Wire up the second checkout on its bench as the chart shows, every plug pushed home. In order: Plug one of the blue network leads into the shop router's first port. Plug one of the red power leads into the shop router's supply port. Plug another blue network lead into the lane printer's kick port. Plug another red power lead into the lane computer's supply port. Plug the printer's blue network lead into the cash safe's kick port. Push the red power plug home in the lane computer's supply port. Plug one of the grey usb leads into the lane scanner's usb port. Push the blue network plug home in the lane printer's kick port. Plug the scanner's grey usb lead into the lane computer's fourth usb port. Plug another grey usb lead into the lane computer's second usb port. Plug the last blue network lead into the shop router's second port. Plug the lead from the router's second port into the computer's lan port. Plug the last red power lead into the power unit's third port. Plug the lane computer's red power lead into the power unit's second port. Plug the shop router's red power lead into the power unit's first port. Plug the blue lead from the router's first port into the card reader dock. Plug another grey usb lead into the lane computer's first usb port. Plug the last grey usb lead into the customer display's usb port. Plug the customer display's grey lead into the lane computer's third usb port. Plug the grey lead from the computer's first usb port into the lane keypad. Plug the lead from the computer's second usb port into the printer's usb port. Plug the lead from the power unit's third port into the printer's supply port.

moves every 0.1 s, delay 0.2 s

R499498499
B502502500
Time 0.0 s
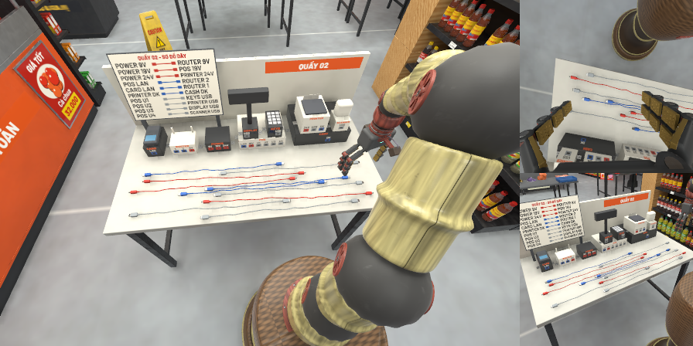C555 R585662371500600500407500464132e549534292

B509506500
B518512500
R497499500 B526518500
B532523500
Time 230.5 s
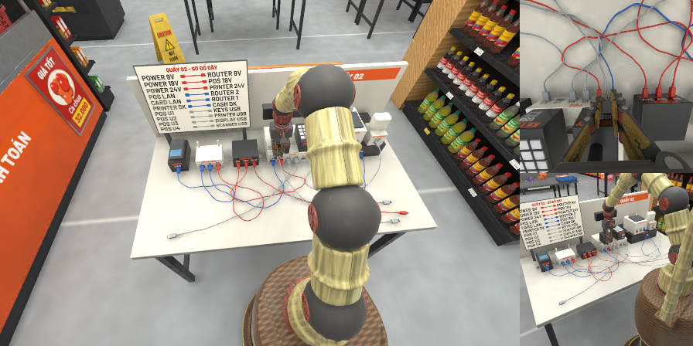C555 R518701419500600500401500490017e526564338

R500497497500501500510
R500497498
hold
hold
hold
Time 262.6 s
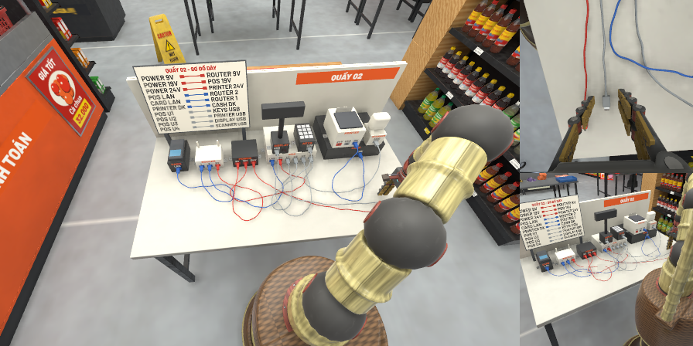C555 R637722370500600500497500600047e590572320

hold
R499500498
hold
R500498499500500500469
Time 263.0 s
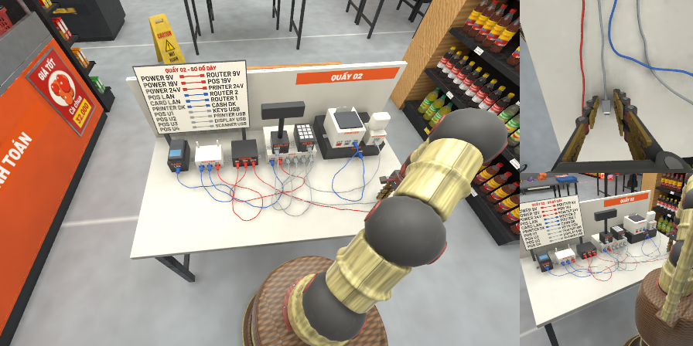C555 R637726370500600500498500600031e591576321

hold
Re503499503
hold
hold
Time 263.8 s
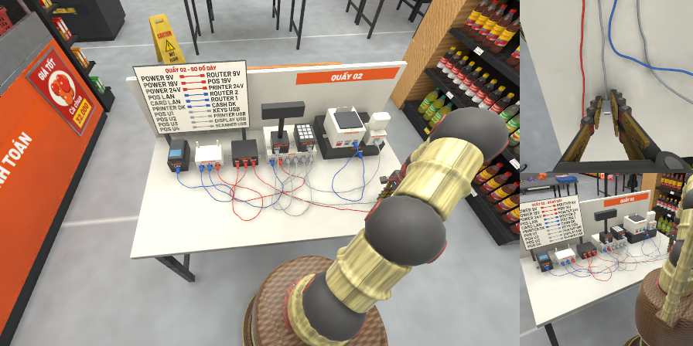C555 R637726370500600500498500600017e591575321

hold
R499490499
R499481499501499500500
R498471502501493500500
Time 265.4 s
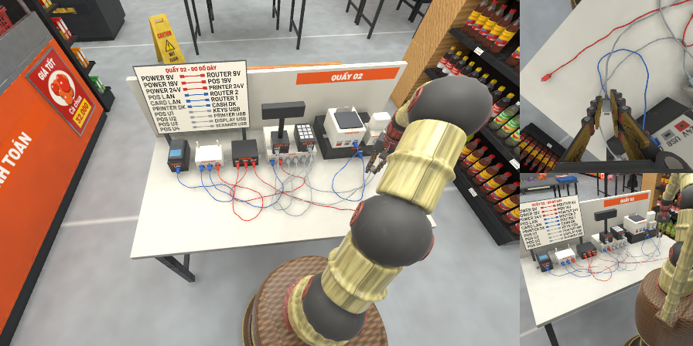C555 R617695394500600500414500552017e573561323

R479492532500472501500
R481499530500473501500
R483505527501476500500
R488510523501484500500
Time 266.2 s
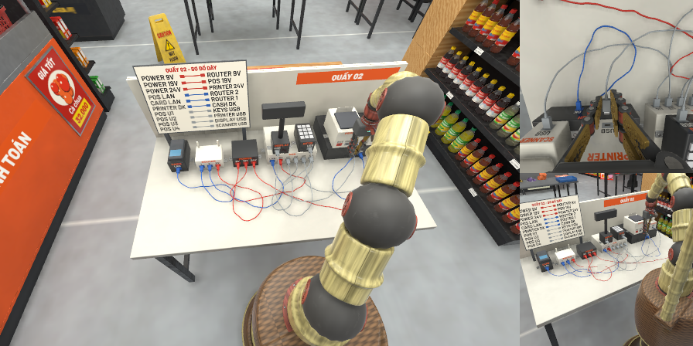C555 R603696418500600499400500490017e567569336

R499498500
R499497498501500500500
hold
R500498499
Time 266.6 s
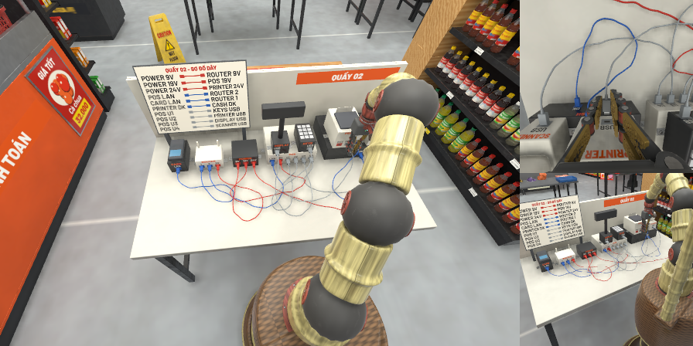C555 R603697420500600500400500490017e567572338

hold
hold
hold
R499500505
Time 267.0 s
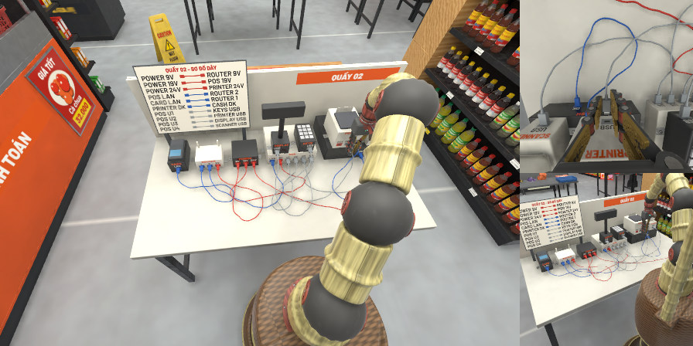C555 R603697420500600500400500490017e567572338

R498502511
R498502511
R499499507
R499497505
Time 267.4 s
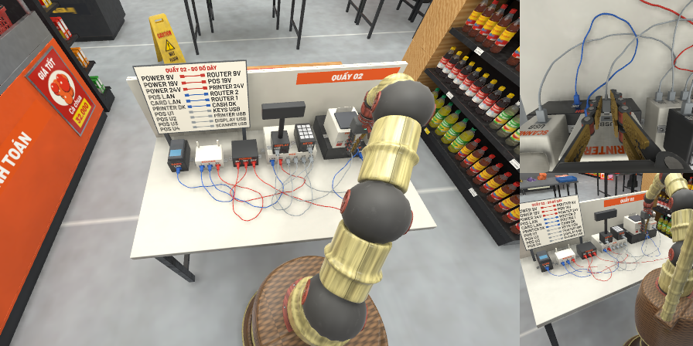C555 R603698424500600500400500490017e568574340

R498497504
R498497505
R499497507
R499497509
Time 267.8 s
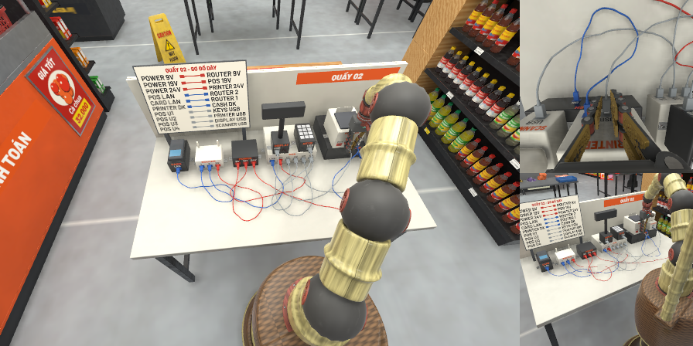C555 R602698426500600500400500491017e567576342

R498497510
R498497510
hold
R499497503
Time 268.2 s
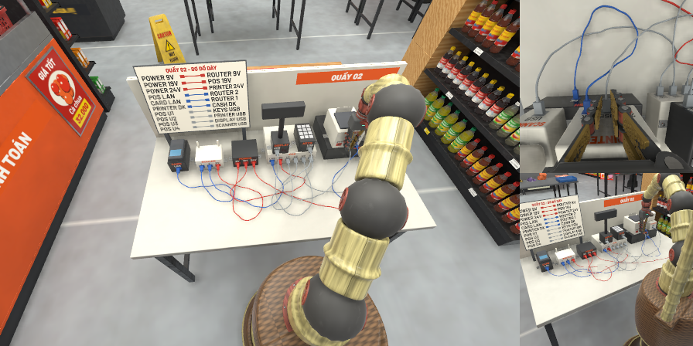C555 R602698429500600499400499490017e567578345

R500497499
R500497497
R500497496
hold
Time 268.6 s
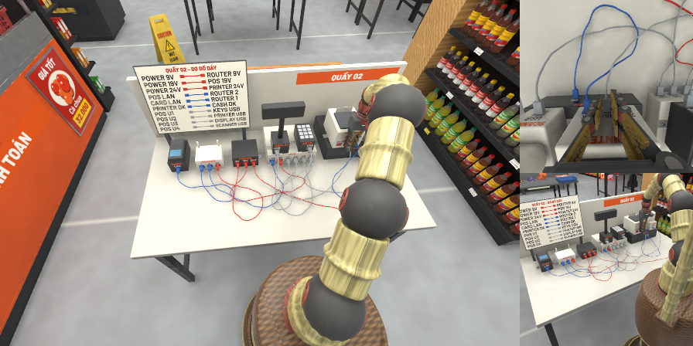C555 R602698428500600500400500490017e567578344

hold
R499497497500500500510
R499497498
hold
hold
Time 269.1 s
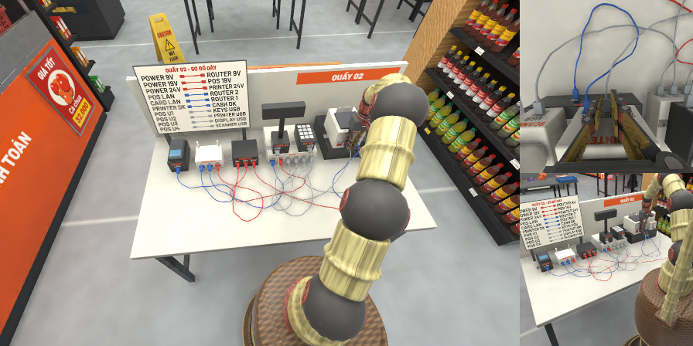C555 R602699427500600501400500490017e567577342

hold
hold
hold
hold
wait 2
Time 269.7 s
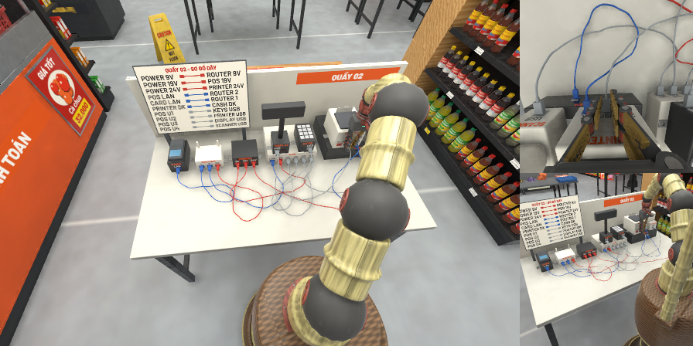C555 R602698427500600500400500490020e567577342

hold
hold
R500493494
R501487487500500500523
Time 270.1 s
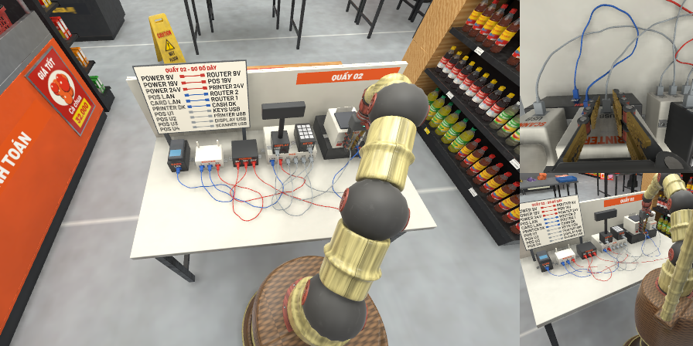C555 R602698428500600500400500490027e567577342

R505481477500503500500
R509480469500507500500
R517487462500514500500
R524498459500522500500
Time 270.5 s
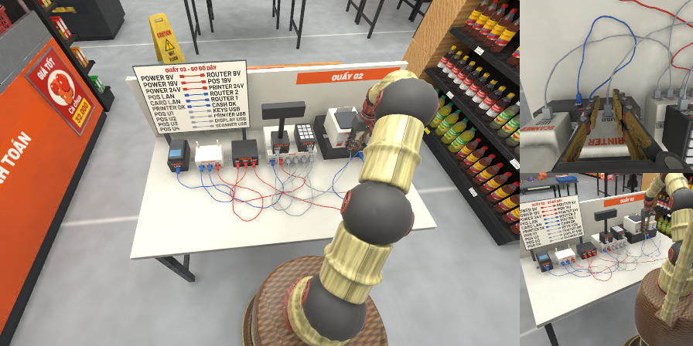C555 R604693421500600500400500493029e567572338

R528507459499526500500
R529511460499527500500
R530513460499526500500
R530513459500526500500
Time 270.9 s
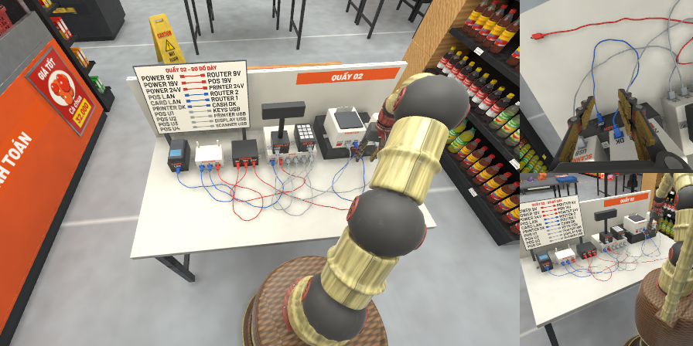C555 R614694405500600501403500526050e571565329

R530512460500526500500
R529512460500526500500
R529513460499526500500
R530512461499527499500
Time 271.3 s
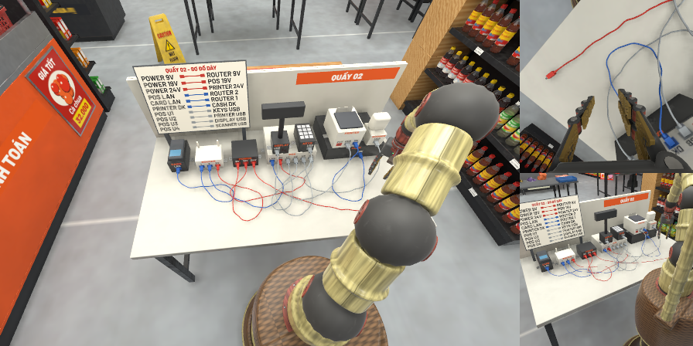C555 R627700388499600501421499561050e578564323

R530512460499527499500
R529513460500526500500
R528513462500524500500
R526512465500523499500
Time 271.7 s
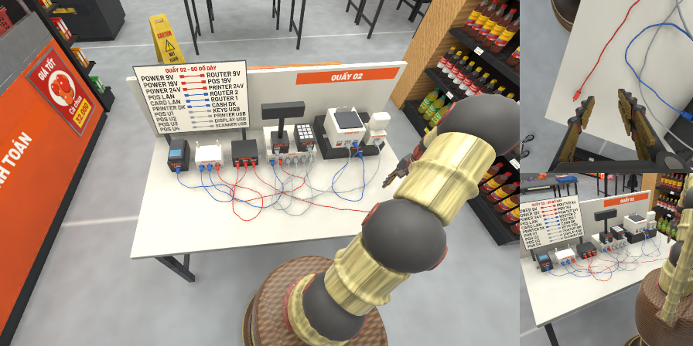C555 R640707371499600500451500587050e586565316

R520512472499520499500
R515513479499515500500
R509513487500508500500
R504511493
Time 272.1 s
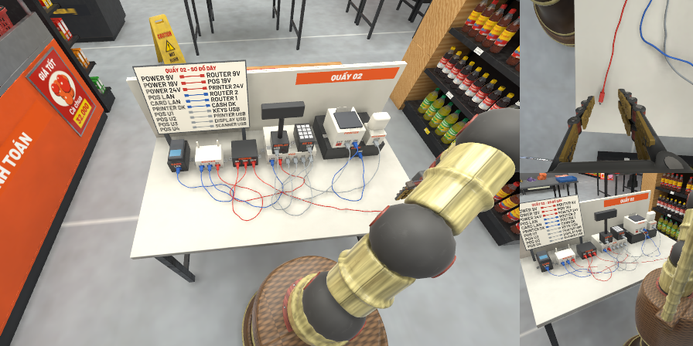C555 R650713358499600500482500598050e593567311

R501505497
hold
hold
hold
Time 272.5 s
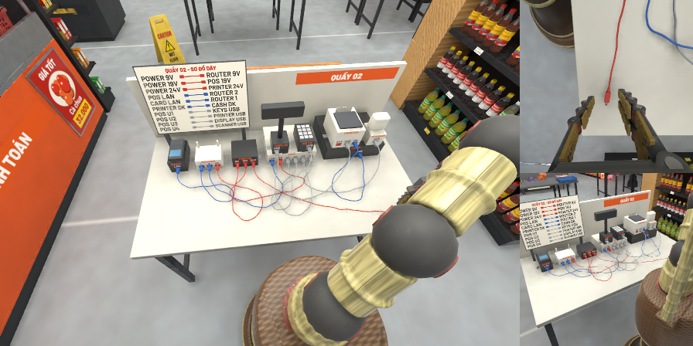C555 R652717355499600500486499599050e597571311

hold
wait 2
R498500499500503500476
R498503500500506500500
R497507501500509500500
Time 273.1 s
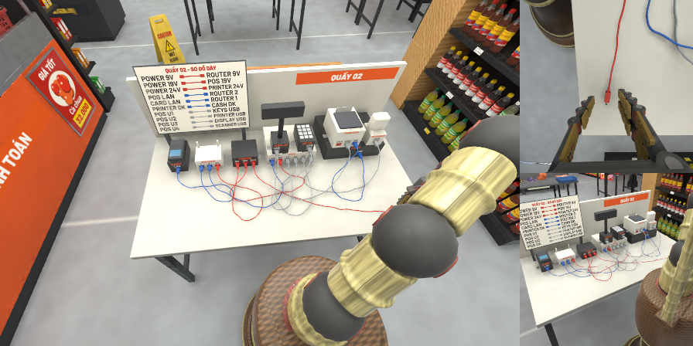C555 R652717355499600500486499599050e597571311

R497510501500511500500
R497512500500510500500
R498512500500507499500
R498510499
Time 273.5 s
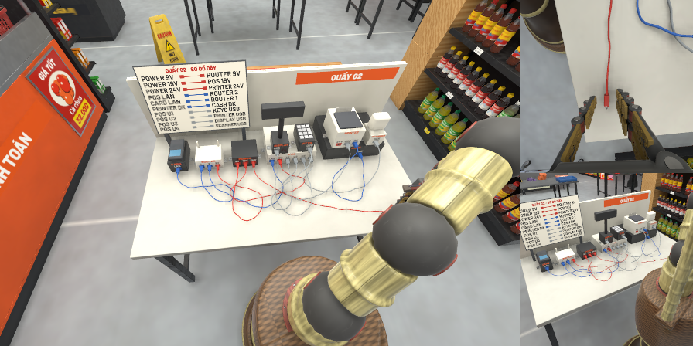C555 R651721356499600500500500600037e597573312

R499508499501501500500
R499504499
hold
R500498499
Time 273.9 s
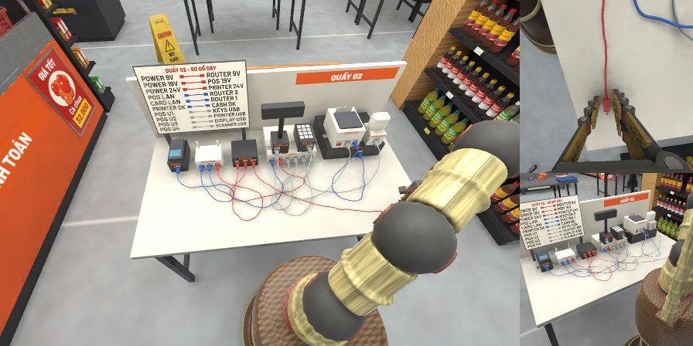C555 R651726356500600500505500600026e599576313

R500498499500500500474
hold
hold
hold
hold
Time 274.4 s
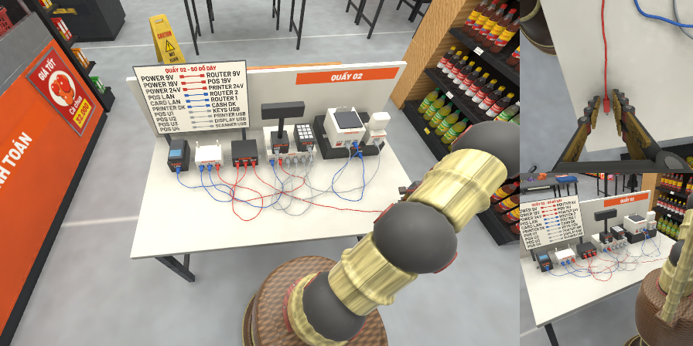C555 R651726356500600500505500600025e599576314

hold
hold
hold
hold
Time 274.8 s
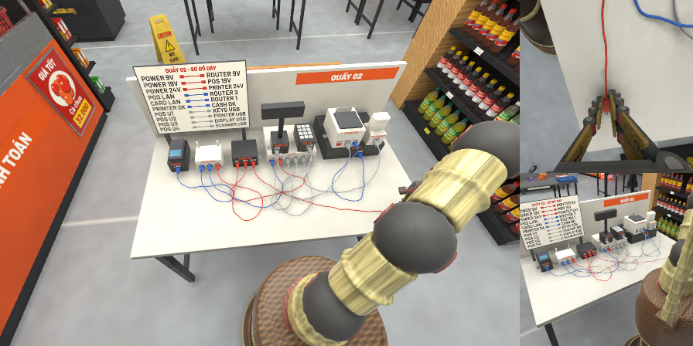C555 R651726356500600500505500600012e599576314

hold
R499490499
R499482499500499500500
R497471501500494500500
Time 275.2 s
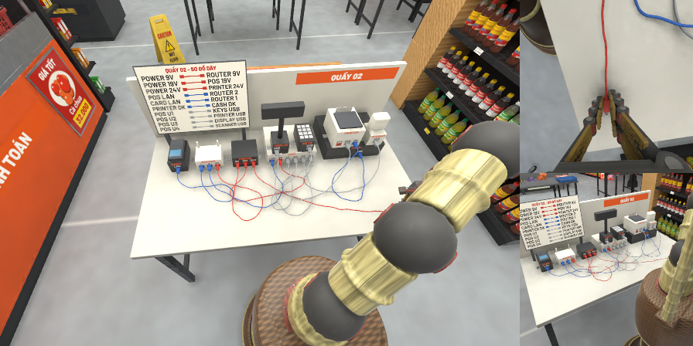C555 R651726356499600500505500600012e599576314

R493465504500489500500
R485461514500482500500
R475463522499476500500
R469466526499473500500
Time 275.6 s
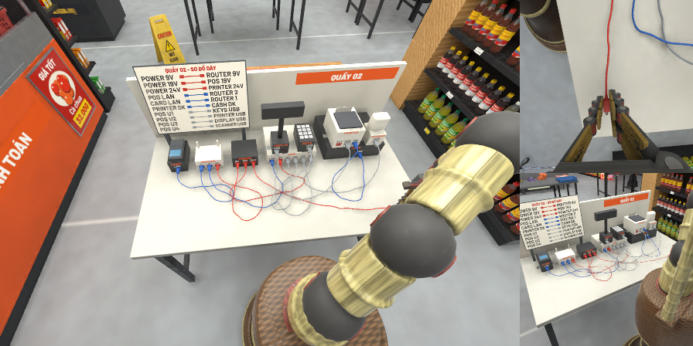C555 R649714358500600501493499600012e595569311

R467468527500472500500
R465471527500472501500
R463476527500473501500
R460483527500473501500
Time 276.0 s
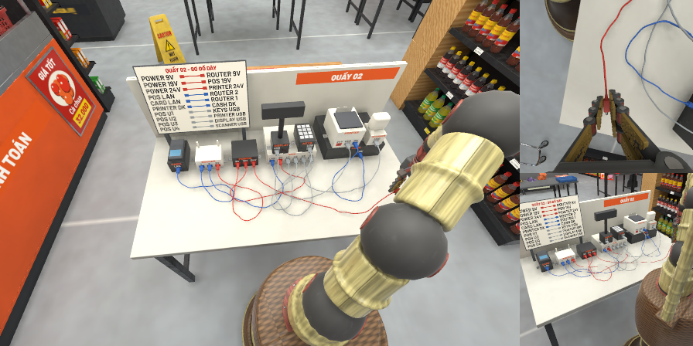C555 R636700370501600500454500589012e584561312

R457488528501473501500
R456493527501473501500
R456496527500472501500
R457496529500472501500
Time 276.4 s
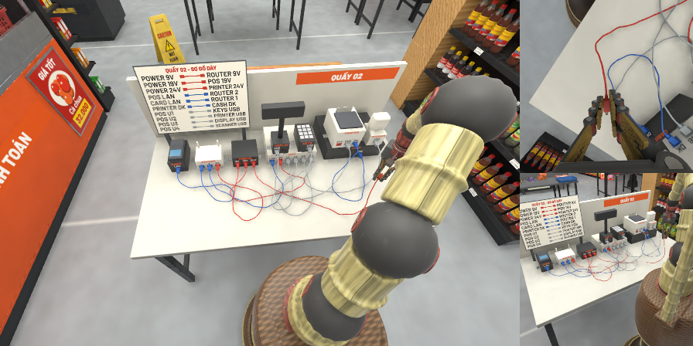C555 R619693382500600500423500564012e574556316

R460495533501473500500
R467494538501473500500
R473495541500473501500
R481499540500475501500
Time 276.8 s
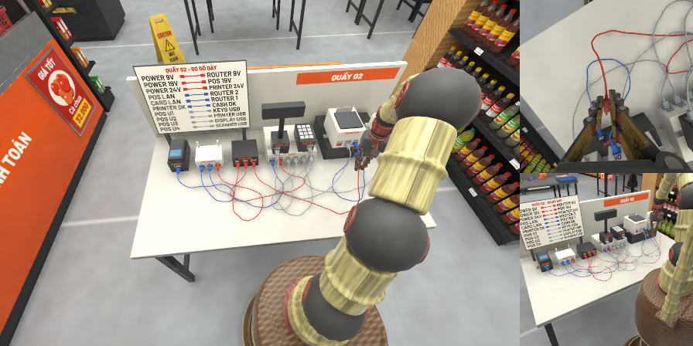C555 R602692396501600500404501527012e566557322

R486506534501479500500
R491511527502487500500
R495511522502494500500
R498508515
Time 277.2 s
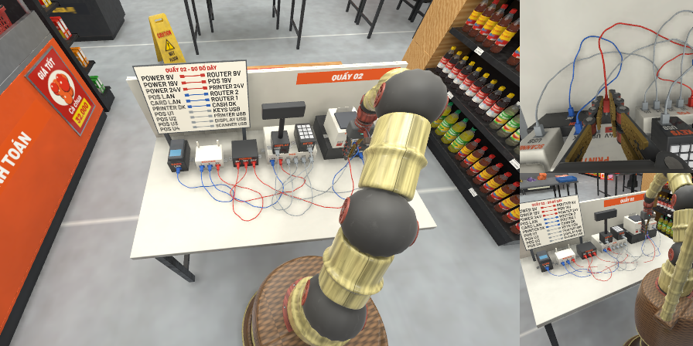C555 R594694412500600499400500493012e562563331

R499504510
R499501505
hold
hold
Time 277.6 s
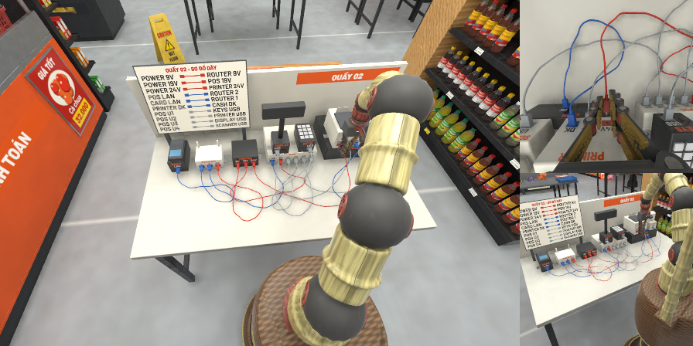C555 R593698419500600500401500490012e562569337

hold
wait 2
R499498499
hold
hold
